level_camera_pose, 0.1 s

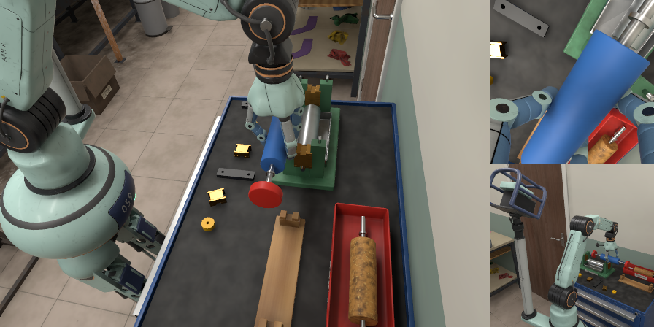R 9 456 469, 0 100 0, 97 0 -23, 45, tips 0 -22 149, 25 24 151, -25 25 151. Base. Camera 1572, -9 74 67, 99 12 0
R502614367500600500597500477045t500500500i500500500m500500500 B500500500

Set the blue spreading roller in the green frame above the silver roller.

R511612382500600502597500477030t500535480i493480497m508480497
